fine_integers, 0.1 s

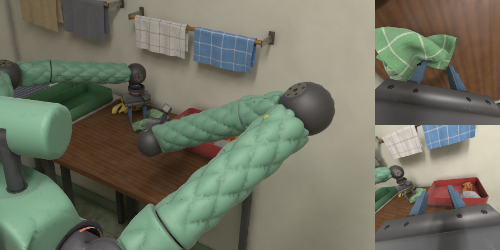R 688 37 221, 95 29 -12, 29 -96 0, 50. L 895 377 25, 0 0 -100, -80 60 0, 50. Camera -357 -710 903, 73 48 -48, 56 -83 2
68770,3726,22096,-21923,-3303,-19428,5004,89514,37745,2469,-14100,28044,33,5008

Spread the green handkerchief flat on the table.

68766,3711,22094,-21926,-3300,-19420,5004,89522,37724,1662,-14098,28045,34,5009
